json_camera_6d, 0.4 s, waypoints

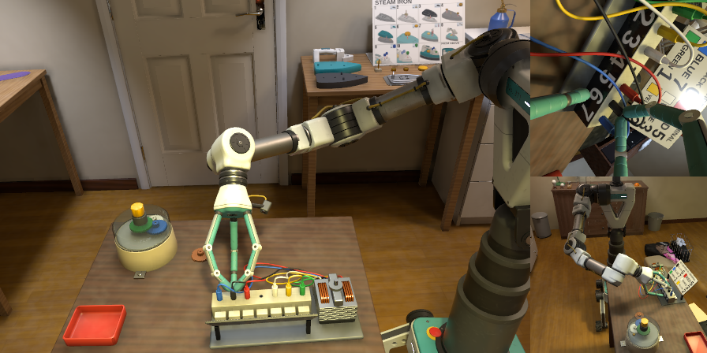R -63 216 844, 2 95 -31, 3 -31 -95, 33, tips 0 -47 199, 7 9 197, -7 7 196. Camera 719, -4 -83 -56
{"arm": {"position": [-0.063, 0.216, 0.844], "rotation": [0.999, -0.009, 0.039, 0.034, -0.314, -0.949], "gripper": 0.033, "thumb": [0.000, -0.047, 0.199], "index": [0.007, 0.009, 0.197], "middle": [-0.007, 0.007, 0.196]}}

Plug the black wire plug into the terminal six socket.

{"arm": {"position": [-0.064, 0.216, 0.840], "rotation": [0.999, -0.027, 0.031, 0.024, -0.229, -0.973], "gripper": 0.032, "thumb": [0.000, -0.033, 0.199], "index": [0.014, 0.008, 0.199], "middle": [-0.014, 0.008, 0.199]}}
